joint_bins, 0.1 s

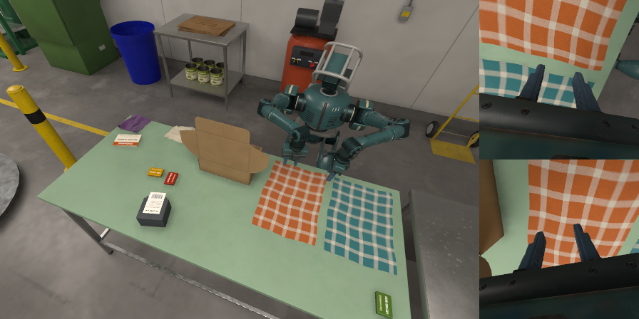R joints 110 15 -93 64 -73 105 30, 530 -94 977, -6 -6 -100, -34 94 -3, 44. L joints 119 23 -110 74 123 -85 -44, 527 102 968, 0 -13 -99, -100 1 0, 44. Torso joints 247. Base. Camera 1365 -72 1857, -64 -22 -74, -35 94 2

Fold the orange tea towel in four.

127 124 127 121 126 130 110 102 127 126 128 124 128 128 126 102 128 128 128 128
